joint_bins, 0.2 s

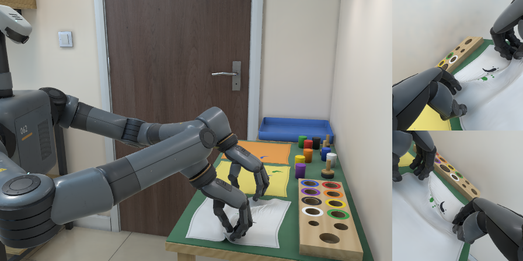R joints 60 62 -50 96 -128 75 -124, 632 -179 776, 1 -1 -100, 98 -18 1, 0, tips 18 45 120, 25 59 124, 6 60 124, -13 54 121. L joints 61 26 -48 82 42 -71 34, 695 -15 789, 3 -2 -100, -91 41 -3, 34, tips 17 -21 124, 26 -72 125, 6 -72 125, -15 -73 121. Torso joints 445. Base. Camera 539 -932 1220, 2 97 -26, 100 -2 -1

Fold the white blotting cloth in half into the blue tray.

128 128 128 128 128 128 128 2 128 128 128 128 128 128 128 128 128 128 128 128 127 128 128 128 128 129 128 93 128 128 128 128 128 128 128 128 128 128 128 128 128 128 128 128
